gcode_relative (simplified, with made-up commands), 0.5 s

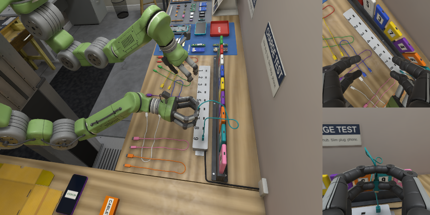R 707 -30 203, 99 -10 -6, -10 -100 1, 0, tips 18 -5 129, 18 4 130, -18 10 128, -18 -11 129. L 640 143 242, 31 17 -93, 73 -67 12, 65, tips 18 40 141, 18 -40 141, -18 -40 142, -18 40 142. Base. Camera 711 -423 756, -21 58 -78, 98 17 -14

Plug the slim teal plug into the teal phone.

T1 G91 G1 X77.4 Y-33.2 Z7.0 A0.1 B-4.3 C4.4 S0.0
T2 G91 G1 X-83.9 Y50.7 Z-58.4 A-9.3 B11.2 C28.2 S64.8
